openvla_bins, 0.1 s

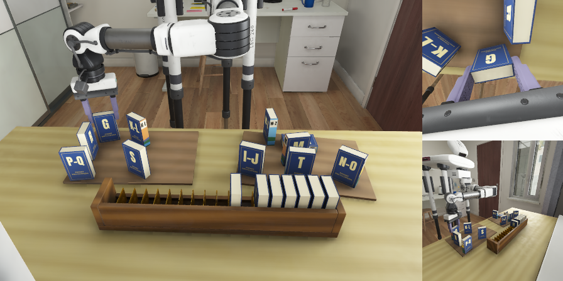R -312 -70 834, 2 81 59, -97 16 -20, 60. Base. Camera 1259, -2 -81 -59

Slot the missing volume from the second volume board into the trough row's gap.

128 124 125 128 128 128 123 128 128 128
